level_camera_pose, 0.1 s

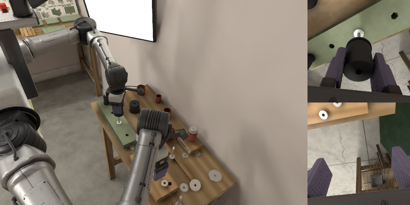R 23 593 378, 0 100 0, 53 0 -85, 94. L -121 705 728, 0 100 0, -11 0 -99, 40. Base. Camera 842, 4 67 74, 100 -6 0
R506648344500600500553500415094 L470676432500600500489500401040 B500500500

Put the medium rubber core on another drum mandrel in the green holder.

L470681432500600500489500401034
